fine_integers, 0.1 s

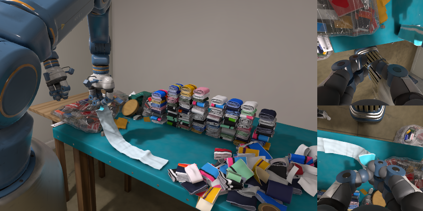R 521 66 937, 0 0 -100, -2 100 0, 0, tips 0 -5 110, 16 5 112, -17 7 113. L 499 266 935, -3 -42 -91, -8 -90 42, 8, tips 0 16 116, 15 -14 117, -15 -14 117. Camera -112 -516 1231, 83 44 -33, 48 -88 5
52132,6592,93713,245,-31403,30,0,0,-516,10955,1580,513,11197,-1724,710,11338,49944,26553,93492,27068,-1172,-177,755,0,1584,11598,1521,-1431,11694,-1519,-1431,11694

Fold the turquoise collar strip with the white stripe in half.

52751,10175,90869,-714,-31391,30,0,0,-17,10534,1512,118,10892,-1489,29,10842,49938,26559,93494,27062,-1173,-182,812,0,1610,11611,1521,-1465,11712,-1519,-1466,11712
